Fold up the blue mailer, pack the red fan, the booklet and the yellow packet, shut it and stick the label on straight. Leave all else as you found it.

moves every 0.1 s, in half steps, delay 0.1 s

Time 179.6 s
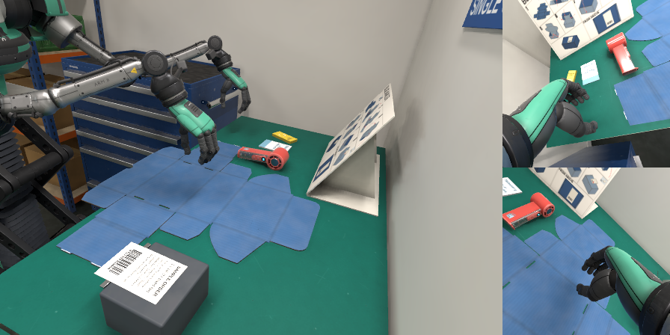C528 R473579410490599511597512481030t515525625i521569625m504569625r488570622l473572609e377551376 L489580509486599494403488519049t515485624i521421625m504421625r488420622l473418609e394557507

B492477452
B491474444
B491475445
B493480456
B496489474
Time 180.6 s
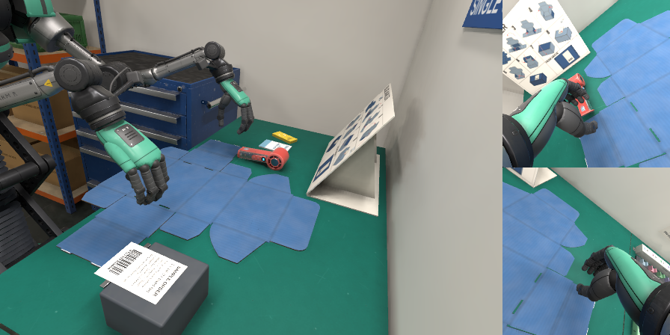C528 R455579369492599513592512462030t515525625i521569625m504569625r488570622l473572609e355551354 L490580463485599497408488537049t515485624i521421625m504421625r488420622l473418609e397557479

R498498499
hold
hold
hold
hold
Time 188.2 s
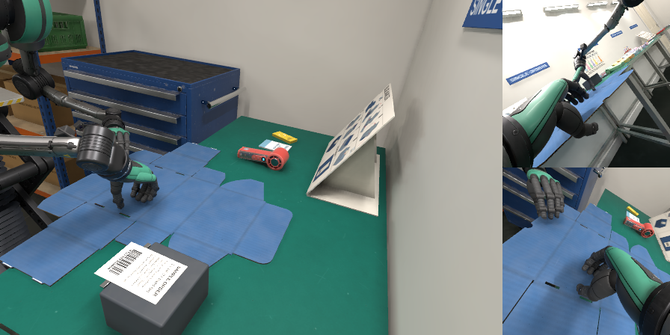C528 R436605393482598508540500592029t515524625i521569625m505567624r488568621l473572609e356552359 L410605436529567431474574561055t515489624i521418625m504419625r487418622l473416610e316576511

Rm499502502 L524430489512502504500
Rm499503502r499503502 L530420485516504505500
Rm499504502 L544424477518510507500t499496500
Rr499504501 L556434468519514508500t498494500
Rm499504503 L567450464522516508500
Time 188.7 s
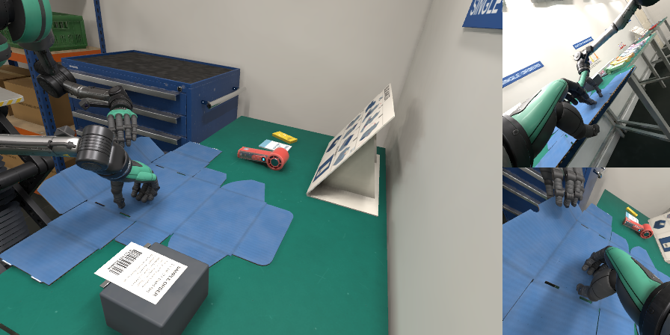C528 R436605393482598508540500592029t515525625i521569625m504567624r488568621l473572609e356552359 L418588431521577440474563573058t516492624i521418625m504419625r487418622l473416610e334574522

Rm499505503r499505502 L575466460522516508500t498493500
L580482461519518505500t498492500
Rm500505503 L578500463517520504500t498491500
Rm500505503r500505502 L570516467516518503500t498491500
Rm500506503 L559524471514514501500t497491500
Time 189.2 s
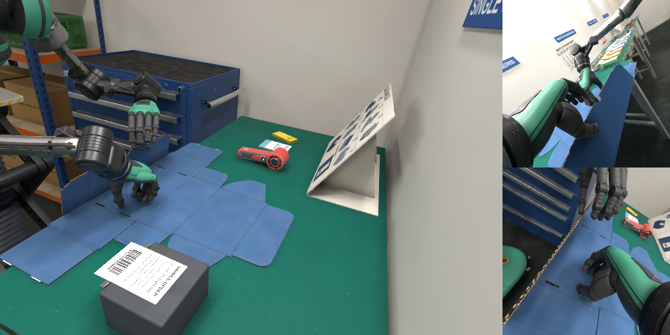C528 R436605393483598508540499591029t515524625i521569625m504568625r487569621l473572609e356552359 L435585423508588453484548586055t517489625i521418625m504419625r487418622l473416610e366572516

L521512486510508500500m500499501
Rr499505501 L468484511
R497508497r499506501 L427474531503500500500
R497492497m499506503 L409484537504500501500t498499500
R503480484502500494500 L417496530506500502500t499501500
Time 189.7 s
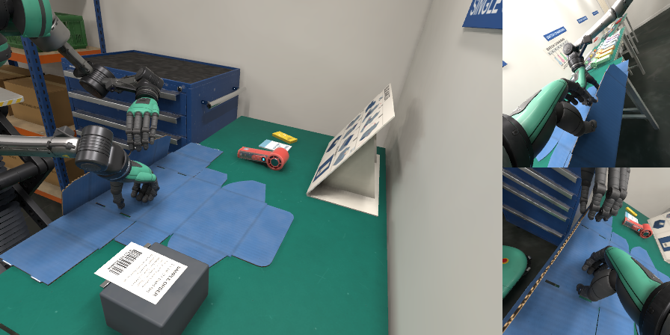C528 R436604393482598508541500591031t515524625i521569625m504571627r487574622l473572609e356552359 L427584426506591458487542590049t514483624i521418625m504418626r487418622l473416610e363570522

R513474459508500473500r500499500 L440494521507502501500t499502500
R520478434514498457500m500497498r500496499 L460488511509502502500t500504500
R523482424516496448500m501496498 L471484507509500502500t501504500
R522488425515494446500m501496498 L489486501510500503500t502504500
R516492436515492446500m500498499 L515490494515500504500
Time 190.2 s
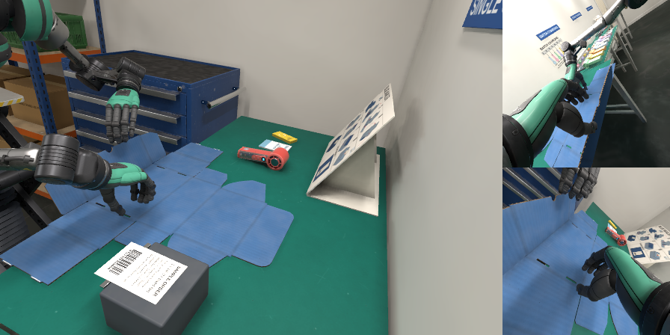C528 R442599378517597519534477591031t515524625i521569625m504570626r487571622l473572609e346558349 L417581429505594465487535593054t514487625i521418625m504418626r487418622l473416610e359566528

R509498443514490447500 L541492487517502504500
R504502450511488448500 L559492481520500503500
R503504451510486449500 L564494477522500502500
R501504454510484449500 L566494476522500502500
R500502464508488458500 L552494483516500503500
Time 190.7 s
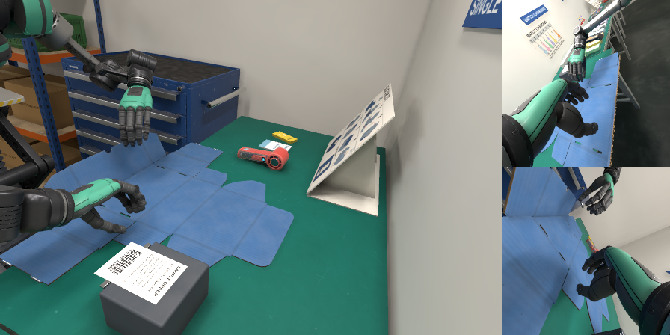C528 R445598365555577533507457590030t515524625i521569625m504570625r487571622l473572609e340563347 L430580425502598483486517598055t515488625i521418625m504418626r487418622l473416610e378564518

L528496491
L506498499501500498500
hold
R500500500500500500500
hold
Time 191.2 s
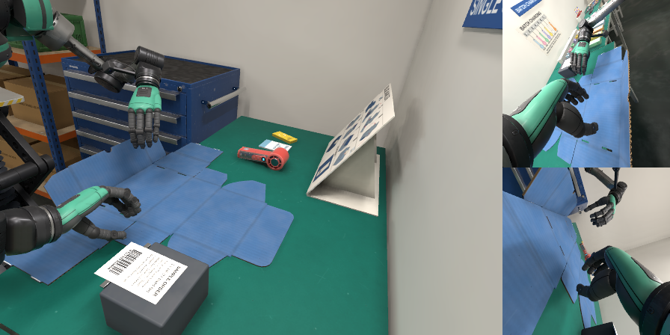C528 R445598363562570535501455589030t515524625i521569625m504570625r487571622l473572609e340562347 L434579425502599486486514598055t515488625i521418625m504418626r487418622l473416610e381563515

hold
hold
R499498502t500494500i500505500m500505500r501505500l500505500 L510546498513500503500
Rt500492500i500507500m500507500r501507500l500507500 L519590495525498504500
R498502499 L517612495523498503500
